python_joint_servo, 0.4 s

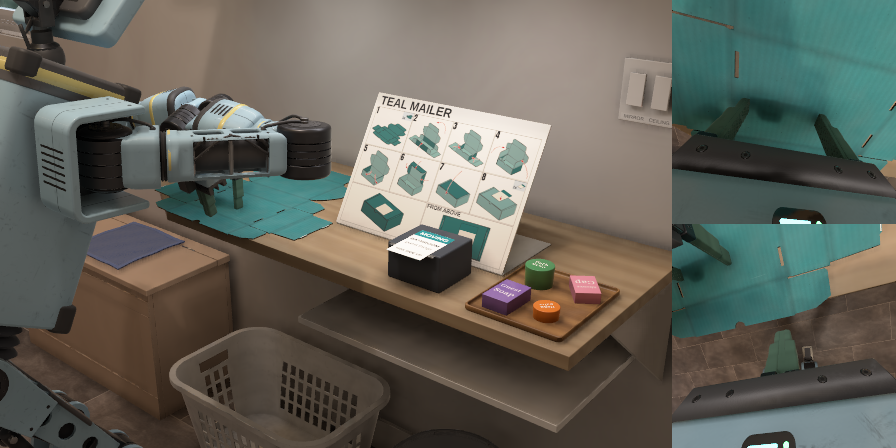R joints 113 36 -93 136 65 -87 101, 387 -96 64, 31 9 -95, 2 -100 -9, 0. L joints 98 14 -75 84 70 -98 66, 529 34 15, 1 0 -100, 1 -100 0, 92. Torso joints 401. Base. Camera -672 -1470 738, 67 64 -38, 68 -73 -2
right.servo_j([1.977, 0.626, -1.625, 2.380, 1.139, -1.513, 1.764])
right.gripper.move(0.000)
left.servo_j([1.710, 0.239, -1.307, 1.460, 1.218, -1.702, 1.161])
left.gripper.move(0.092)
torso.move(0.401)
base.move(0.000, 0.000, 0.000)

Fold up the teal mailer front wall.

right.servo_j([1.980, 0.625, -1.623, 2.378, 1.143, -1.515, 1.762])
left.servo_j([1.672, 0.263, -1.314, 1.498, 1.220, -1.678, 1.166])
torso.move(0.400)
